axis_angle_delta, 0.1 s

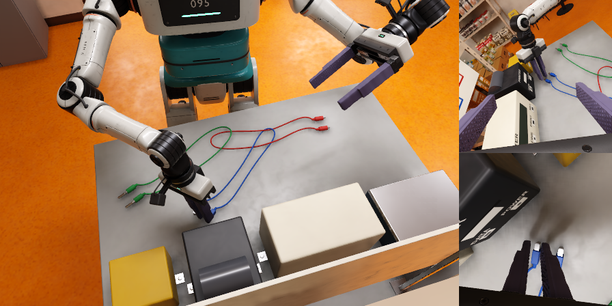R 583 -44 839, 16 20 -97, -61 -75 -26, 17. L 436 268 1100, 35 -81 -46, -90 -15 -42, 128. Base. Camera 945 11 1650, -56 3 -83, 10 99 -3

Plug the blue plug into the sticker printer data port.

right position: 0.4 -0.3 -1.5; rotation: -0.19 -0.98 0.10 0.2
left position: 0.0 0.0 0.0
base: 0.0 0.0 0.0
